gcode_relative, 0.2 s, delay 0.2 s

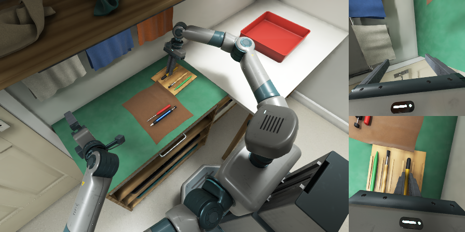R 738 -186 27, -3 34 -94, 100 8 0, 13. L 580 400 251, 91 0 -42, -42 0 -91, 128. Base. Camera 84 365 903, 39 -35 -85, -67 -74 0

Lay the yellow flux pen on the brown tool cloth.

T1 G91 G1 X0.4 Y-0.1 Z12.9 A0.0 B0.0 C0.0 S10.7
